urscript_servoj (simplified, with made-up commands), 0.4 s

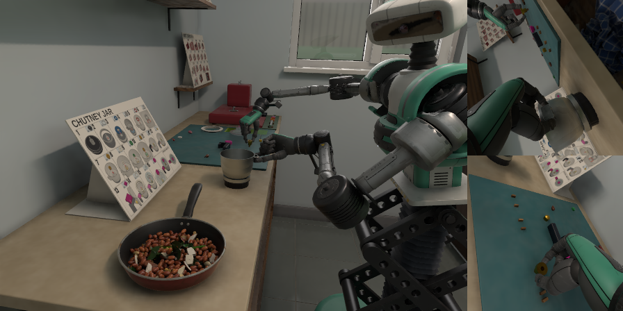R joints 83 70 -84 60 124 -62 -67, 555 -489 843, 0 0 -100, 71 71 0, 11, tips 15 28 124, 15 64 126, 6 44 66, -9 40 58, -21 40 52. L joints 53 11 -82 110 -28 -81 -4, 482 -99 891, 87 40 -30, -42 91 1, 12, tips 16 -28 124, 16 -64 125, 7 -45 63, -10 -43 56, -22 -41 51. Torso joints 214. Base. Camera 394 934 1244, 15 -94 -32, -98 -17 3
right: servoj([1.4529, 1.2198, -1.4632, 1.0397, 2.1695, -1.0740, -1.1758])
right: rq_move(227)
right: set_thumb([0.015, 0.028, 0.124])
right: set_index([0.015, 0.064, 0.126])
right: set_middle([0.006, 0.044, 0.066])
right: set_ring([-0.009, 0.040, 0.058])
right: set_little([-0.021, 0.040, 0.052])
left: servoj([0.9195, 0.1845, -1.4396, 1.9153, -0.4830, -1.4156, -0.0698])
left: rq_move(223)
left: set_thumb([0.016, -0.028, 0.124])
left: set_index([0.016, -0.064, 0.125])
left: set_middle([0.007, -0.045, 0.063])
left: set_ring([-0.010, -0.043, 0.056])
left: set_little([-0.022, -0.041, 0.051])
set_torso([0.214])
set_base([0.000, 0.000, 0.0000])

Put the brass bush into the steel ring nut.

right: servoj([1.5678, 1.2939, -1.4199, 1.2896, 2.0296, -1.1199, -0.9113])
right: rq_move(255)
right: set_thumb([0.015, 0.033, 0.123])
right: set_index([0.016, 0.057, 0.124])
right: set_ring([-0.010, 0.041, 0.058])
right: set_little([-0.021, 0.041, 0.053])
left: servoj([0.9187, 0.1854, -1.4403, 1.9147, -0.4855, -1.4135, -0.0658])
left: rq_move(255)
left: set_thumb([0.024, -0.065, 0.107])
left: set_index([0.021, -0.031, 0.110])
left: set_middle([0.007, -0.044, 0.063])
left: set_ring([-0.011, -0.043, 0.056])
